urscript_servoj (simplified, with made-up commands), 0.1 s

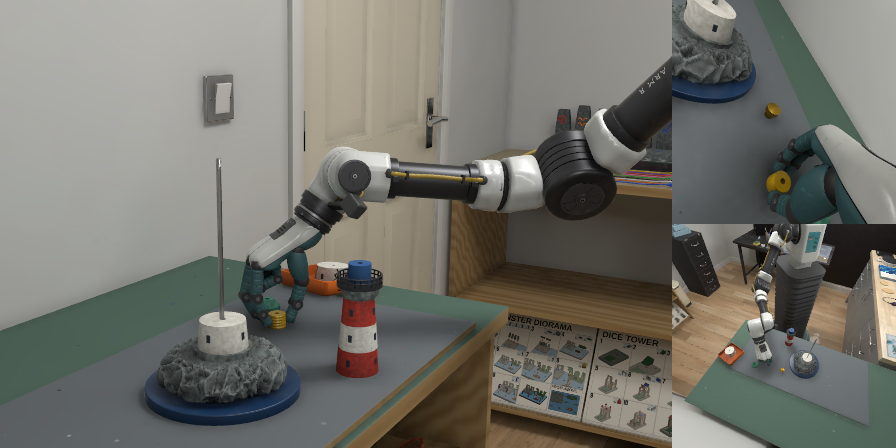R joints 19 36 72 41 -59 -12, 518 -495 877, 0 0 -100, 100 0 0, 19, tips 15 29 124, 24 62 126, 7 63 125, -10 42 56, -22 42 51. Torso joints 432. Base. Camera 764 613 1268, -28 -93 -22, -96 29 1
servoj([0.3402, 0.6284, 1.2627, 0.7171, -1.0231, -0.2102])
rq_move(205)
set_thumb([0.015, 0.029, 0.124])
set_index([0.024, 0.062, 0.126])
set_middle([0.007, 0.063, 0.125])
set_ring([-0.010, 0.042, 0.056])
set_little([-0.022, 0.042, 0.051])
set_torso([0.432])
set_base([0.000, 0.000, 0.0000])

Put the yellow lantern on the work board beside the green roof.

servoj([0.3404, 0.6257, 1.2618, 0.7139, -1.0222, -0.2106])
rq_move(244)
set_thumb([0.016, 0.038, 0.123])
set_index([0.023, 0.057, 0.124])
set_middle([0.006, 0.058, 0.123])
set_ring([-0.011, 0.043, 0.056])
set_little([-0.021, 0.041, 0.052])
set_base([0.000, 0.000, -0.0001])
